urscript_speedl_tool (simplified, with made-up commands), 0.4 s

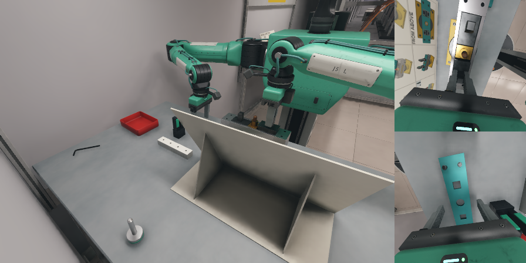R 6 428 750, -1 100 2, -60 1 -80, 82. L 229 313 526, -1 100 0, 60 0 80, 16. Base. Camera 474, -1 55 83, 100 2 0

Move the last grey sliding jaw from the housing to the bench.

right: speedl(in_tool([0.123, 0.026, -0.150, -0.01, 0.03, 0.00]), a=5)
right: rq_move(166)
left: speedl(in_tool([-0.082, 0.000, -0.065, 0.00, 0.00, 0.00]), a=5)
left: rq_move(255)
set_base([0.000, 0.000, 0.000])
